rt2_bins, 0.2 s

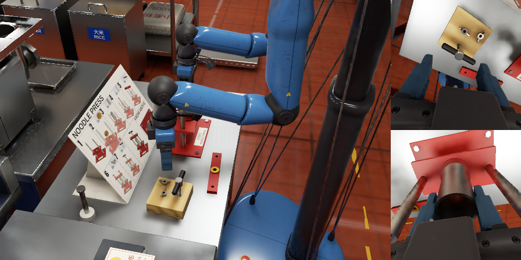R 410 2 927, 0 0 -100, 22 -98 0, 53. L 314 351 946, 0 0 -100, 50 -87 0, 69. Base. Camera -82 1051 1698, 31 -71 -63, -91 -41 1

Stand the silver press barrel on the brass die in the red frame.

0 128 128 120 128 128 128 137 128 128 128 128 128 128 69 128 128 128
